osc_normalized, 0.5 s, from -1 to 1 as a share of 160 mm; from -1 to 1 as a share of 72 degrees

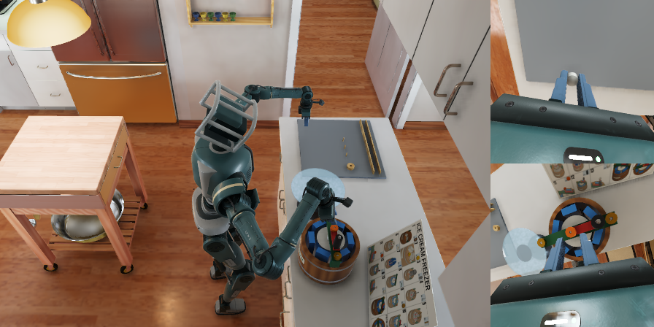R 389 -380 349, 42 0 -91, -32 -94 -15, 28. L 572 455 72, 10 -3 -99, -35 -94 0, 18. Base. Camera -78 -1115 1507, 12 67 -73, 98 -18 0

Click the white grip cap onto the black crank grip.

[0.000, 0.000, 0.000, 0.000, 0.000, 0.000, 0.49, -0.031, -0.337, 0.605, -0.001, 0.005, 0.007, 0.83, 0.000, 0.000, 0.000]
